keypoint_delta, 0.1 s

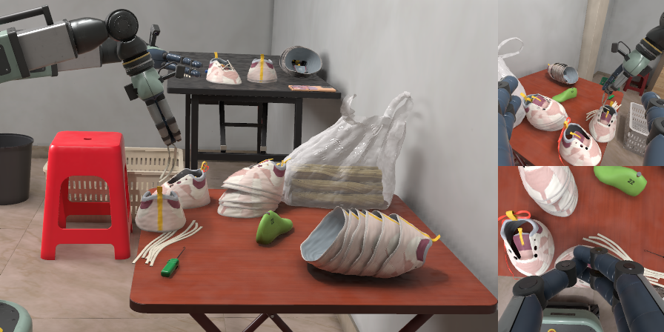R -145 325 1388, 42 91 3, 20 -6 -98, 0, tips 0 -2 144, 12 0 146, -12 -1 146. L -180 216 1652, 52 7 -85, -85 -10 -52, 126, tips 0 75 145, 12 -74 147, -12 -74 147. Camera 508, 1 26 96, 100 -5 0

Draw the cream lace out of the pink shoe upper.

R501492499501500500501500500t500518489i500483491m500485491 L500500500
